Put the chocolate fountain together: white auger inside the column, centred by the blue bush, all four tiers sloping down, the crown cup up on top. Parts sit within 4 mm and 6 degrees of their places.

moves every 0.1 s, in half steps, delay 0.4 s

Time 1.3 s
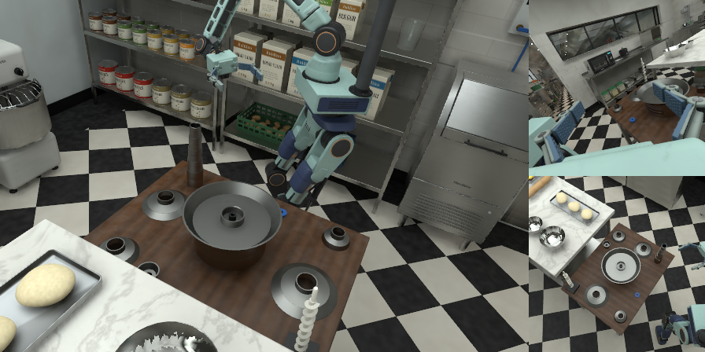C537 R494626539554507416416512447138e498548620

hold
B501502500
B505508500
B510516500
B515523500
B518527501
B521530501
B521532500
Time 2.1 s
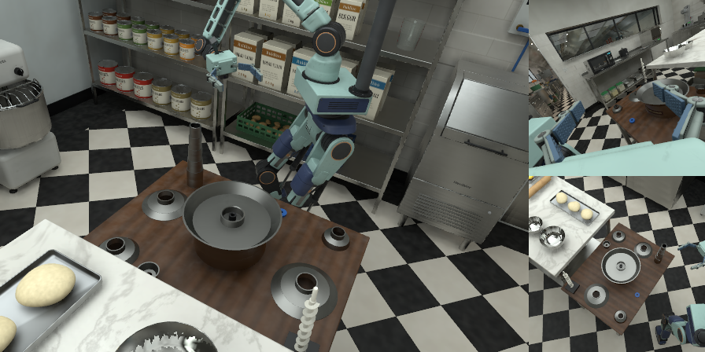C537 R494626538554507416416512447138e497548618

B520530500
B517526500
B514521500
B509514500
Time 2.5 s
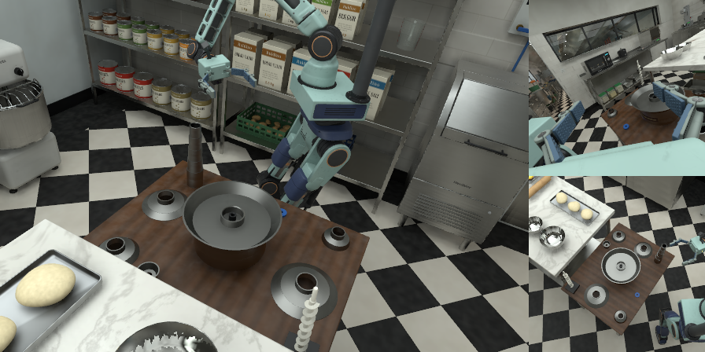C537 R488626522554507416416512447138e492548605

B504507501
hold
hold
hold
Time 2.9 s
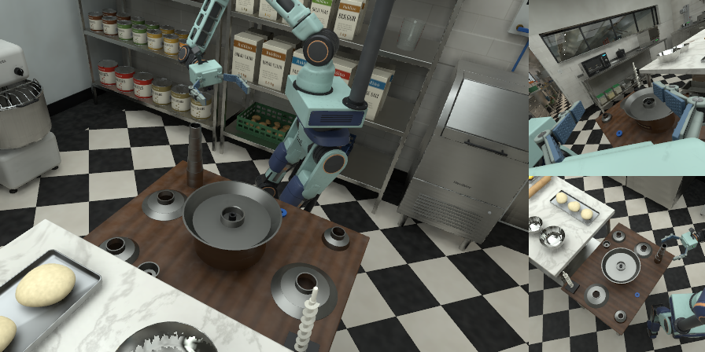C537 R483626510554507416416512447138e487548592

hold
R480488504506506501460
R458474509513512503460
R444462510519516505460
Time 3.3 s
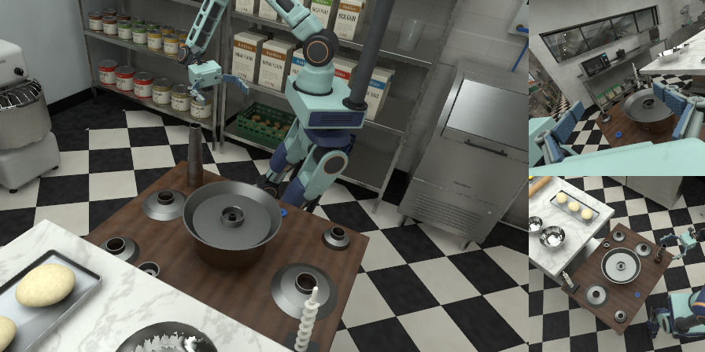C537 R483626509554507416416512446138e487548590

R435452509525522505460
R435450512526524507460
R440454515526524507461
R440460521526526507500
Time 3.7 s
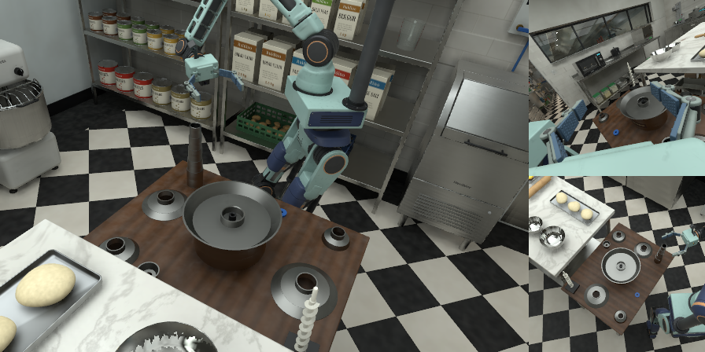C537 R479623510551511415414514451131e489544590

R445468527525526505500
R451484538525524505500
R458502547525524505500
R472522548526524507500
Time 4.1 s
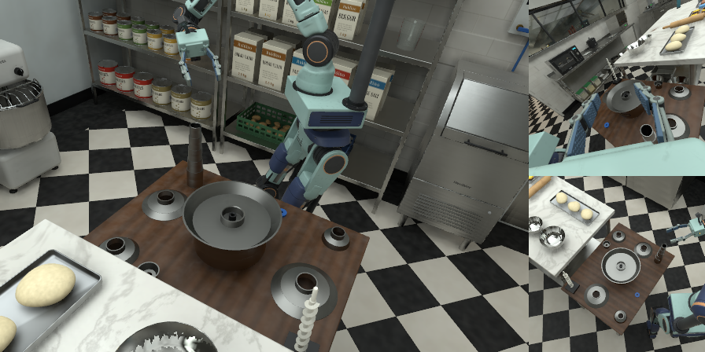C537 R464612513532533411406518472069e502530585

R487538547528524506500
R504552533528524506500
R515562519526524507500
R524562498526524507500
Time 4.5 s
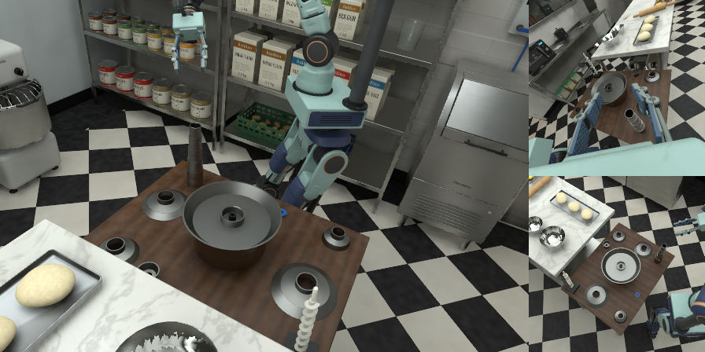C537 R453610522514551415402517495066e512522582

R529562482528524506500
R533564468528524506500
R534562462528524506500
R526550468522518505500
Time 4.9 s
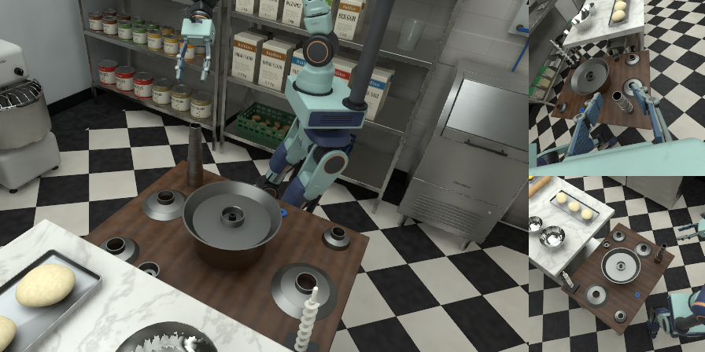C537 R455622528496567426402512516066e521517578

R518538478517512504500
R507522489
R503510495503502500500
R502504499
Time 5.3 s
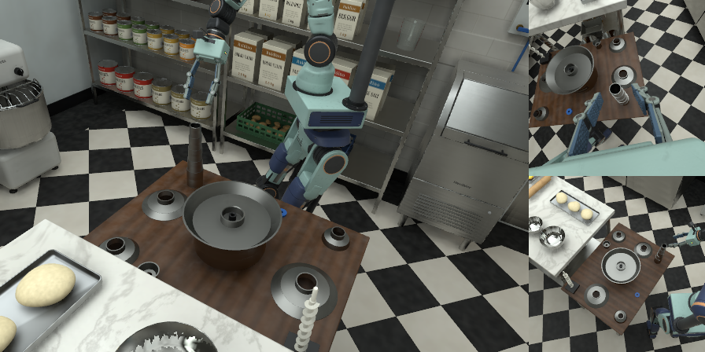C537 R462635521482580443406503535066e530513571

hold
hold
R499500498
hold
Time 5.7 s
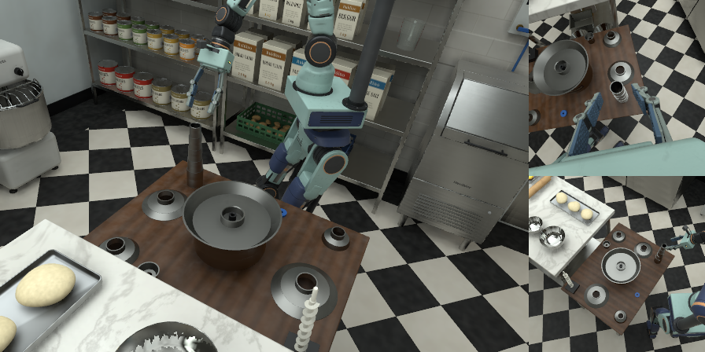C537 R463640519478583449408500539066e530513569

hold
hold
R495514488500500500490
R491528476
R490540475
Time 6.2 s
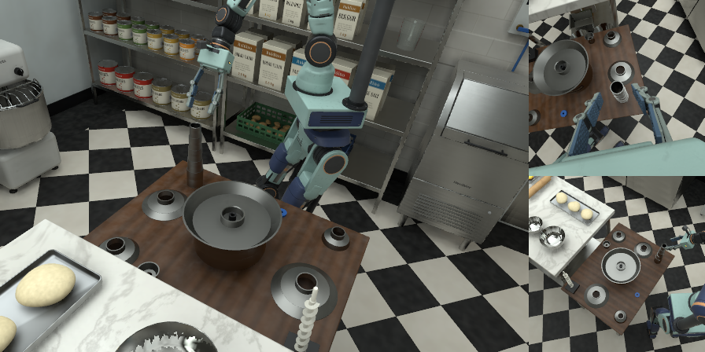C537 R463640519478583449408500539066e530513569

R493542482
R495542488
R497542490e450526518
R497540490e452526521
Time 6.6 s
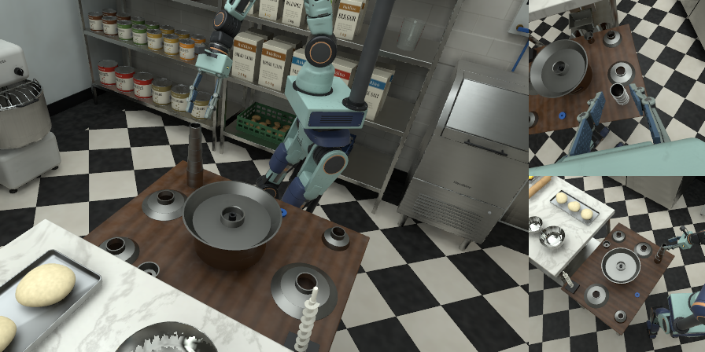C537 R462644515478583448408500539056e526514569

R498534491e459524516
R499520496e478514508
R499506498500500500500e494506502
hold
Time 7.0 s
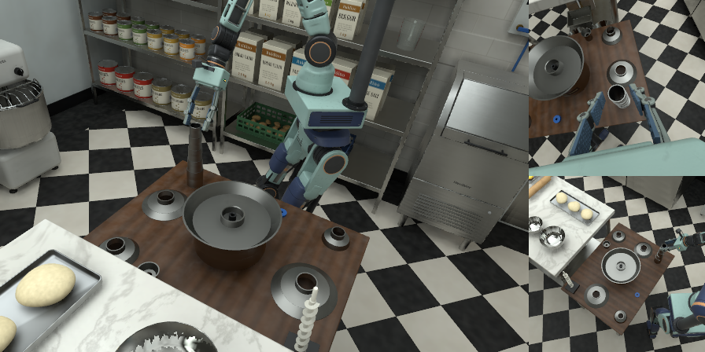C537 R461654512478583448408500539056e515519571

R500498500500500500468
hold
hold
hold
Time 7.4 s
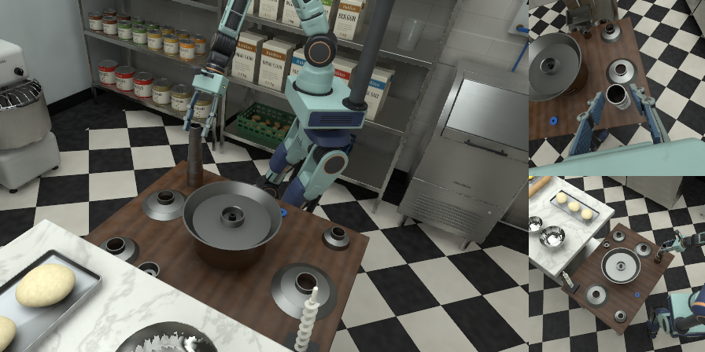C537 R460657511478583448408500539056e509523574

hold
hold
hold
hold
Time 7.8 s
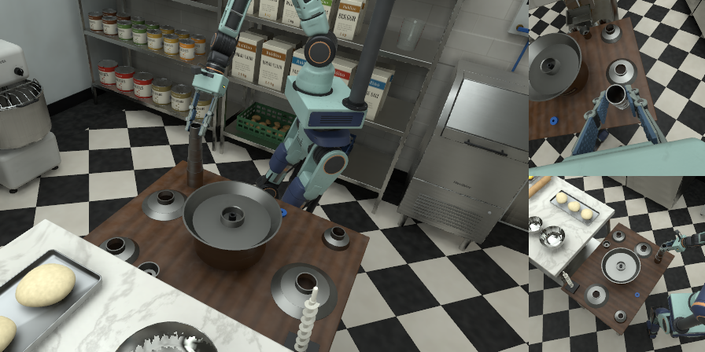C537 R460657511478583448408500539037e509523573

R500476497
R502450490500498500500
R512422474500494500500
R523404458500492503500
R528402446500490503500
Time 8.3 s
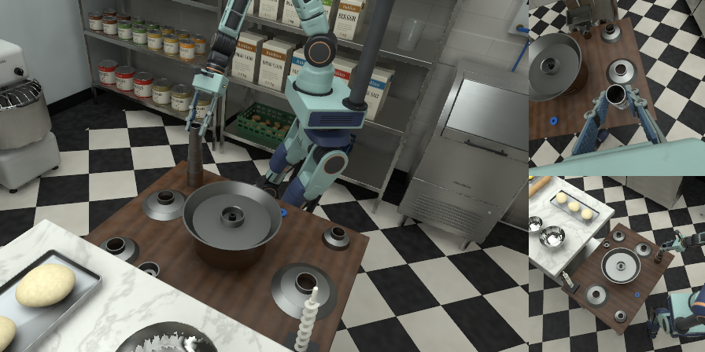C537 R460657511478583448408500539037e509523573

R531412441498490501500
R532420435498490501500
R535424432498488501500
R540430426498488501500
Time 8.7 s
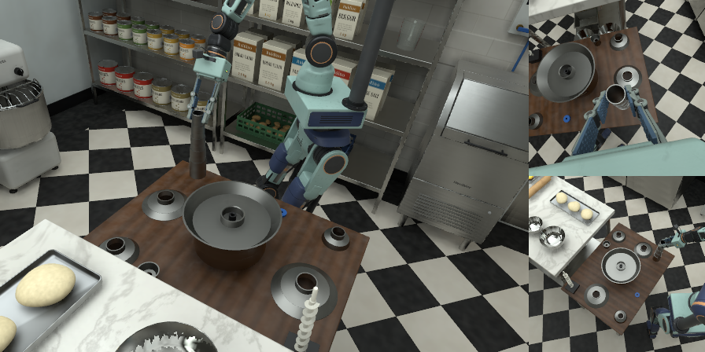C537 R464640505481583448406500534037e524515566

R542436422497490500500
R542442416497490500500
R544446415497490503500
R546456411497490503500
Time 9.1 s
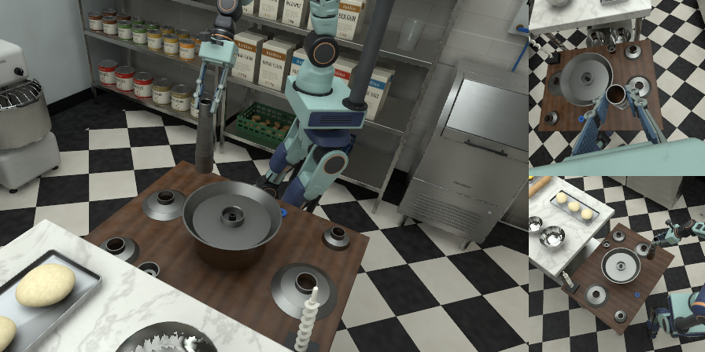C537 R472623490486584447403501526037e539511562

R547468409497492500500
R550486407497492500500
R549502408497492500500
R547524415497494500500
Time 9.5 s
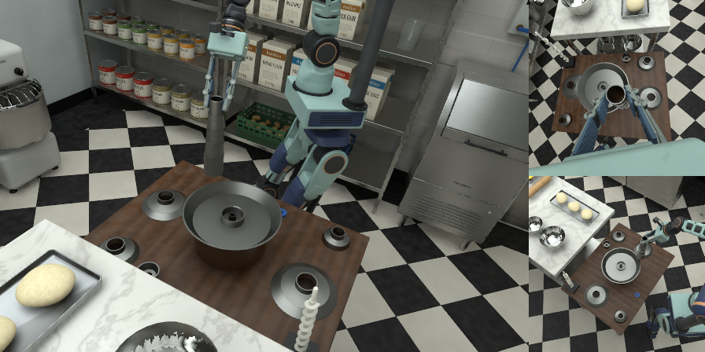C537 R482612472490583446402500518037e545510560

R540544426499494498500
R528548452
R509538480
R502522496
